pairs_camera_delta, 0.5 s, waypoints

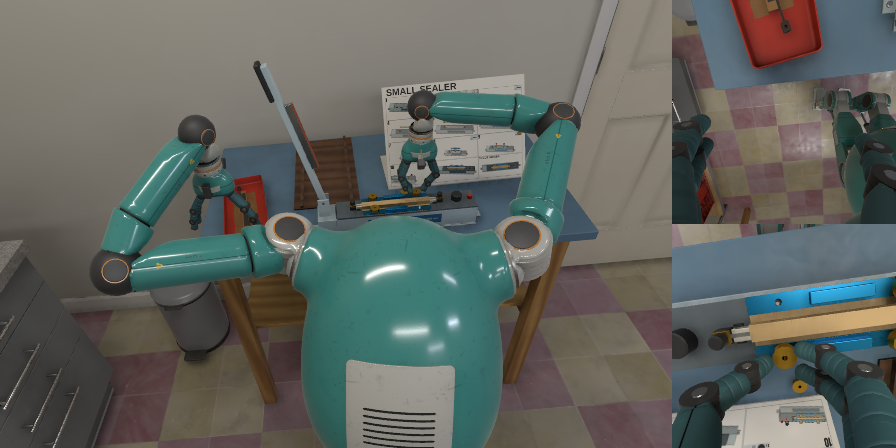R 220 -103 1193, 6 76 65, -100 3 6, 19, tips 0 -18 146, 12 17 147, -12 17 147. L -257 -5 1024, 8 75 66, 99 2 -13, 126, tips 0 75 145, 12 -74 147, -12 -74 147. Base. Camera 826, -8 -75 -66

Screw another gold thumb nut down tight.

R: position x=-2 y=-1 z=+2 rotation rx=-4.2 ry=-51.1 rz=-44.3 grip=-1 thumb thumb_x=+0 thumb_y=+0 thumb_z=+0 index index_x=+0 index_y=+0 index_z=+0 middle middle_x=+0 middle_y=+0 middle_z=+0 | L: position x=-1 y=+1 z=-1 | base forward=+0 left=+0 turn_left=+0.0
